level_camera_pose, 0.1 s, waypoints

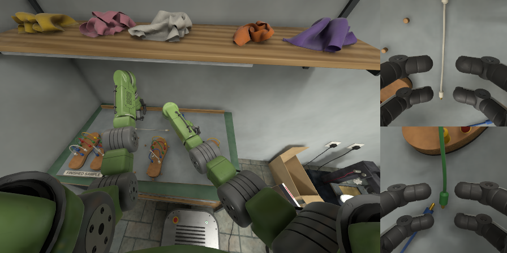R 32 671 432, 53 84 -12, -50 20 -84, 22, tips 18 -19 131, 18 19 130, -18 19 130, -18 -19 131. L -304 580 537, 0 100 0, 4 0 100, 21, tips 19 19 131, 18 -18 131, -18 -18 131, -18 18 131. Base. Camera 731, 0 78 62, 100 0 0
R508668358553584488450520416022t500500500i500500500m500500500r500500500 L424645384500600500504500600021t500500500i500500500m500500500r500500500 B500500500

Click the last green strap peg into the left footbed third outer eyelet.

R510671357554583487449520416022t500500501i500501500r500500501 L424645384499600500504500600021
